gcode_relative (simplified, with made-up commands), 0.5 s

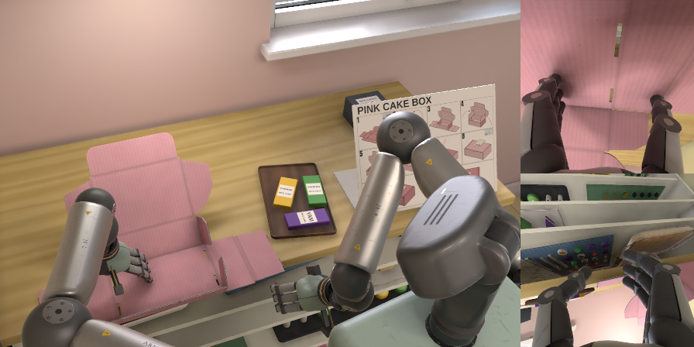R 446 -7 861, 67 17 -72, -7 98 17, 47, tips 0 -33 145, 23 32 147, 0 31 147, -23 31 146. L 646 346 880, 22 -6 -97, 12 99 -4, 126, tips 0 76 144, 23 -73 147, 0 -74 146, -23 -74 146. Base. Camera -191 449 1920, 65 -37 -67, -47 -88 3

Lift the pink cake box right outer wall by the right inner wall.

T1 G91 G1 X30.5 Y-9.2 Z-43.1 A-0.3 B-6.7 C0.2 S46.7
T2 G91 G1 X0.0 Y0.6 Z-0.2 A0.0 B0.0 C0.0 S117.2
